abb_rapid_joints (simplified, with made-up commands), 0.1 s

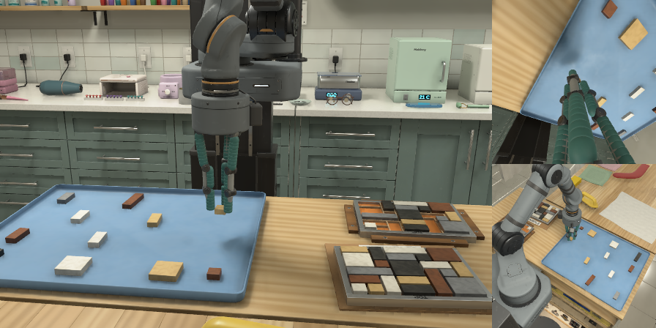R joints -55 65 45 108 -9 31 -93, 510 67 74, 1 -1 -100, 97 -22 1, 23. Torso joints 864. Base. Camera 1324 215 406, -95 -12 -30, -12 99 0
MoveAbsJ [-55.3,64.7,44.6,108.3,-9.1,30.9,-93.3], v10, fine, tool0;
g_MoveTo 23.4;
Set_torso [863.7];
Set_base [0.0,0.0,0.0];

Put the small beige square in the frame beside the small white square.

MoveAbsJ [-59.9,62.1,44.2,109.4,-7.9,30.3,-87.3], v400, fine, tool0;
g_MoveTo 0.0;
Set_base [0.0,0.1,0.0];
